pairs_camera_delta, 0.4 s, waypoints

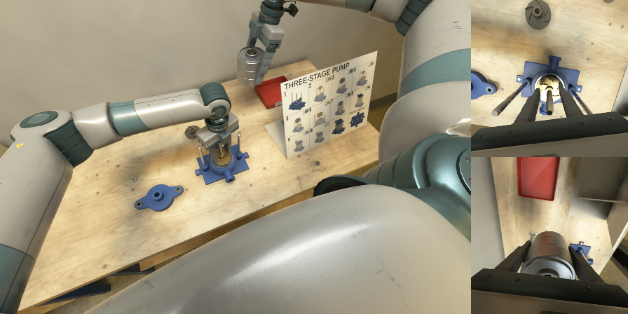R 60 -308 700, -22 57 79, 38 80 -46, 95. L -52 -11 708, 0 50 87, 76 -57 32, 48. Base. Head -28 60. Camera 689, 0 -50 -87

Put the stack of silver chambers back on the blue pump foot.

R: position x=-4 y=+6 z=-11 rotation rx=-0.1 ry=-0.3 rz=+0.2 grip=-10 | L: position x=+0 y=-29 z=-52 rotation rx=+0.1 ry=+0.0 rz=+0.0 grip=+2 | base forward=+0 left=+0 turn_left=+0.0 | head pan=+0.1 tilt=+0.0
